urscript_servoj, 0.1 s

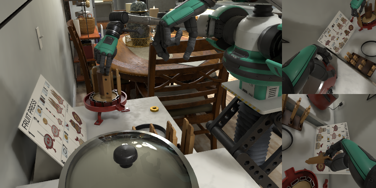R joints 95 49 -81 89 94 -61 -29, 583 -154 276, 23 -10 -97, 44 90 1, 5, tips 15 36 124, 24 56 126, 6 56 125, -10 43 56, -22 41 51. L joints 104 68 -61 111 95 -90 21, 436 234 429, 0 0 -100, -91 42 0, 33, tips 15 -23 124, 23 -71 126, 6 -71 125, -10 -40 66, -22 -39 59. Torso joints 314. Base. Camera 649 781 591, -20 -89 -42, -97 23 -3
servoj([1.6561, 0.8486, -1.4056, 1.5547, 1.6488, -1.0649, -0.5013]) # right
rq_move(243) # right
set_thumb([0.015, 0.036, 0.124]) # right
set_index([0.024, 0.056, 0.126]) # right
set_middle([0.006, 0.056, 0.125]) # right
set_ring([-0.010, 0.043, 0.056]) # right
set_little([-0.022, 0.041, 0.051]) # right
servoj([1.8070, 1.1799, -1.0650, 1.9398, 1.6613, -1.5642, 0.3693]) # left
rq_move(166) # left
set_thumb([0.015, -0.023, 0.124]) # left
set_index([0.023, -0.071, 0.126]) # left
set_middle([0.006, -0.071, 0.125]) # left
set_ring([-0.010, -0.040, 0.066]) # left
set_little([-0.022, -0.039, 0.059]) # left
set_torso([0.314])
set_base([0.000, 0.000, 0.0000])

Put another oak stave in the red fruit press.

servoj([1.7007, 0.8700, -1.4749, 1.5410, 1.4889, -1.0403, -0.2103]) # right
rq_move(255) # right
set_thumb([0.017, 0.057, 0.116]) # right
set_index([0.022, 0.046, 0.122]) # right
set_middle([0.005, 0.047, 0.121]) # right
set_ring([-0.011, 0.042, 0.056]) # right
set_little([-0.021, 0.041, 0.051]) # right
servoj([1.8005, 1.1844, -1.0679, 1.9446, 1.6590, -1.5574, 0.3687]) # left
set_ring([-0.010, -0.040, 0.065]) # left
set_torso([0.317])
set_base([0.000, 0.000, 0.0001])
